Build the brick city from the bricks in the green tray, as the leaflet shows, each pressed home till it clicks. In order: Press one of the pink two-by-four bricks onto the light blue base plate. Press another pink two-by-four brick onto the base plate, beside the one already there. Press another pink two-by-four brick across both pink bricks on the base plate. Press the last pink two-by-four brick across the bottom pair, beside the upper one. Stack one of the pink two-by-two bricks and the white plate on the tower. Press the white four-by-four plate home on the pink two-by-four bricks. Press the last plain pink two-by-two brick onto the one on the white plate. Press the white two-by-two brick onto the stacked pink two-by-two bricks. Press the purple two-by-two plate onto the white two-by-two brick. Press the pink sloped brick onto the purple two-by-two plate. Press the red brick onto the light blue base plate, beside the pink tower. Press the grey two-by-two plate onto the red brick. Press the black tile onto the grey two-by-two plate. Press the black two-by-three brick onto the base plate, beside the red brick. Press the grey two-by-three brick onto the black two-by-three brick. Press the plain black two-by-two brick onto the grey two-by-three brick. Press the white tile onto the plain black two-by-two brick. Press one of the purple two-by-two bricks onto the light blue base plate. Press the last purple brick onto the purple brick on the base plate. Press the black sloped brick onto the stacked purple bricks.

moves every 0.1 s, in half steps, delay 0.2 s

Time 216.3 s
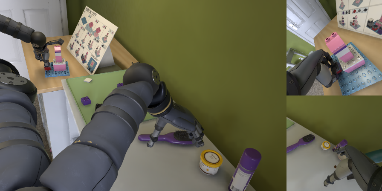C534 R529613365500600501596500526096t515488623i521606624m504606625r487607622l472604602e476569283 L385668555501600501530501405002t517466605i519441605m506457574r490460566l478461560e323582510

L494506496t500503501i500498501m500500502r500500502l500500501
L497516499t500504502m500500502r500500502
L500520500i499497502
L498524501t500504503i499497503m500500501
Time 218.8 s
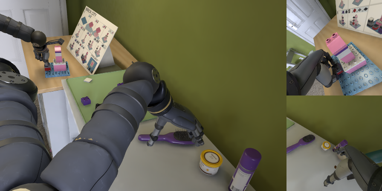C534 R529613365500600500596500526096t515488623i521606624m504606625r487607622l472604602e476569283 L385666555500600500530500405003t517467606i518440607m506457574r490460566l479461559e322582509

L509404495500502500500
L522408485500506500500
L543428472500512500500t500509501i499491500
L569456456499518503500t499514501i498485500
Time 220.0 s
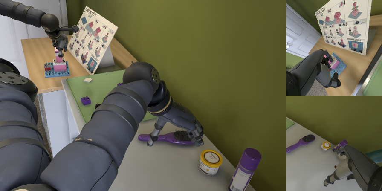C534 R529613365500600500596500526096t515488623i521606624m504606625r487607622l472604602e476570283 L418640532500600501499501400026t516481606i516425607m506457574r490460566l479461559e339575515

L589504442498524501500e588492506
L589506440498526501500e584494501
L589506440499526498500e583496495
L589504442499524498500
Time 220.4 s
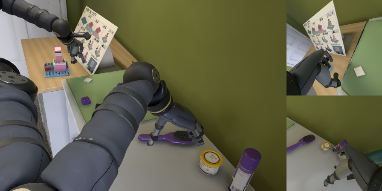C534 R529612365500600500596500526096t515488623i521606624m504606625r487607622l472604602e476569283 L437641520500600500481500402026t516481606i516425607m506457574r490460566l479461559e357574518

L587502442500524500500
L587504440500524500500
L589504440499524498500e582504479
L589504442499526498500e578500476
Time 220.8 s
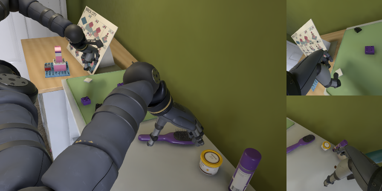C534 R529612365500600500596500526096t515488623i521606624m504606625r487607622l472604602e476571283 L459642505499600500461500408026t516481606i516425607m506457574r490460566l479461559e380574515

Re500496500 L589504442501526497500
L587504442502524499500
L587504440500524500500
L589502442499524498500e571504457
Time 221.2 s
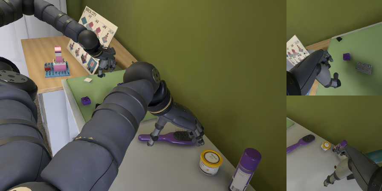C534 R529613365500600500596500526096t515488623i521606624m504606625r487607622l472604602e476569283 L476643494500600500446500416026t516481606i516425607m506457574r490460566l479461559e393574510

L589504442499524498500
L587502442499524498500
L587504440499526498500
L589506442502526499500e565514438
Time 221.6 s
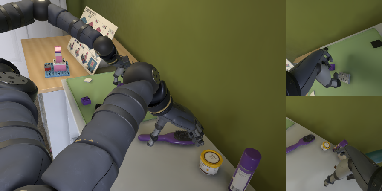C534 R529613365500600500596500526096t515488623i521606624m504606625r487607622l472604602e476570283 L498644479499600500430499428026t516481606i516425607m506457574r490460566l479461559e412577498

Re499502498 L589506442501524497500e561526435
L589510442501524497500e555554431
L581520447499522498500e548572429
L569532456499520498500e541566427
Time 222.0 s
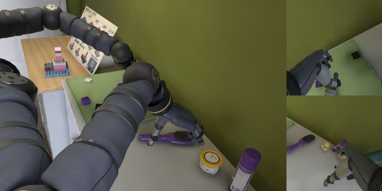C534 R529613365500600500596500526096t515488623i521606624m504606625r487607622l472604602e476570283 L515645468499600500420500441026t516481606i516425607m506457574r490460566l479461559e423581487

L550542469501514497500
L529542485501508497500
L511534496
L503516501
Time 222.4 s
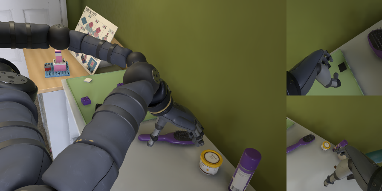C534 R529613365500600500596500526096t515488623i521606624m504606625r487607622l472604602e476570283 L530652457499600500411499454026t516481606i516425607m506457574r490460566l479461559e432595470

hold
hold
hold
L499512498
